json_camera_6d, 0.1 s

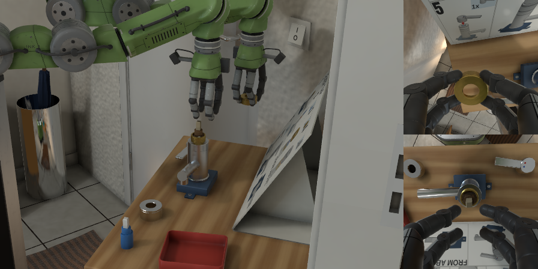R 10 -57 1436, -2 90 43, 29 -41 87, 24, tips 18 -20 146, 18 20 146, -18 20 146, -18 -19 146. L 126 -99 1607, -2 90 43, -46 38 -80, 21, tips 19 19 146, 18 -19 146, -18 -19 145, -18 20 146. Camera 777, 2 -90 -43
{"right": {"position": [0.010, -0.057, 1.436], "rotation": [-0.957, -0.140, 0.253, 0.288, -0.408, 0.866], "gripper": 0.024, "thumb": [0.018, -0.020, 0.146], "index": [0.018, 0.020, 0.146], "middle": [-0.018, 0.020, 0.146], "ring": [-0.018, -0.019, 0.146]}, "left": {"position": [0.126, -0.099, 1.607], "rotation": [0.888, 0.215, -0.407, -0.460, 0.378, -0.804], "gripper": 0.021, "thumb": [0.019, 0.019, 0.146], "index": [0.018, -0.019, 0.146], "middle": [-0.018, -0.019, 0.145], "ring": [-0.018, 0.020, 0.146]}}

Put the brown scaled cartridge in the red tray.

{"right": {"position": [0.010, -0.052, 1.437], "rotation": [-0.955, -0.145, 0.260, 0.297, -0.406, 0.864], "gripper": 0.024, "thumb": [0.018, -0.020, 0.146], "index": [0.018, 0.020, 0.146], "middle": [-0.018, 0.020, 0.146], "ring": [-0.018, -0.020, 0.146]}, "left": {"position": [0.126, -0.099, 1.607], "rotation": [0.888, 0.215, -0.407, -0.459, 0.379, -0.803], "gripper": 0.006, "thumb": [0.018, 0.000, 0.137], "index": [0.020, 0.009, 0.132], "middle": [-0.016, 0.008, 0.132], "ring": [-0.016, -0.008, 0.133]}}
